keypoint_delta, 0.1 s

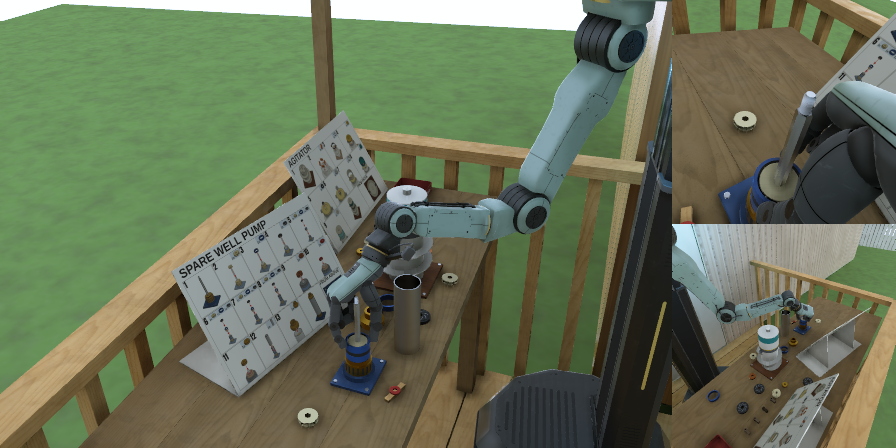R 5 893 1070, 10 92 -38, -97 0 -26, 30, tips 19 22 148, 19 88 150, 8 54 76, -13 52 68. Base. Camera 994, -2 50 87, 100 4 0

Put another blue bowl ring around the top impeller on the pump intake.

R500501500486500497515500504t501507500i501495500m500500500r500499500
